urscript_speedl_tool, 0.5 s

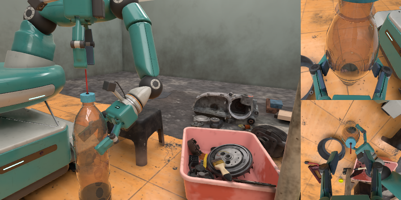R -146 39 465, 0 100 0, -3 0 100, 56. L -147 242 464, -64 50 -58, -67 0 74, 78. Camera 487, 0 27 96, 100 -1 0

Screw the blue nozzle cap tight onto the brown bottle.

speedl(in_tool([0.000, 0.000, 0.090, 0.00, 0.00, -0.06]), a=5) # right
rq_move(117) # right
speedl(in_tool([0.000, 0.000, 0.000, 0.00, 0.00, 0.00]), a=5) # left
rq_move(59) # left
